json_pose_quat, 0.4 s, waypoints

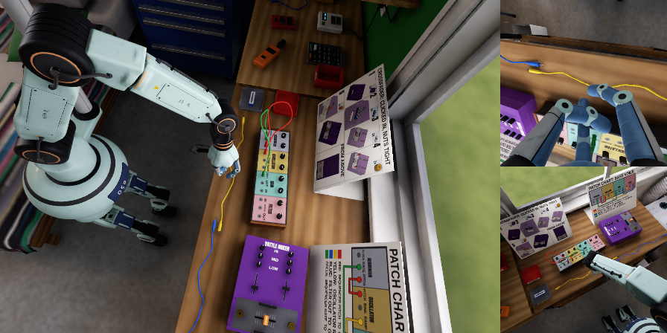R 459 51 966, 4 -25 -97, 41 89 -21, 24, tips 0 28 103, 13 8 147, -14 8 146. Base. Camera 555 -274 1759, -1 43 -90, 98 17 6
{"arm": {"position": [0.459, 0.051, 0.966], "rotation": [0.043, 0.205, 0.971, -0.117], "gripper": 0.024, "thumb": [0.000, 0.028, 0.103], "index": [0.013, 0.008, 0.147], "middle": [-0.014, 0.008, 0.146]}, "base": [0.000, 0.000, 0.000]}

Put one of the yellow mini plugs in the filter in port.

{"arm": {"position": [0.471, -0.048, 0.939], "rotation": [0.005, 0.007, 0.985, -0.174], "gripper": 0.023, "thumb": [0.000, 0.028, 0.102], "middle": [-0.013, 0.008, 0.146]}}
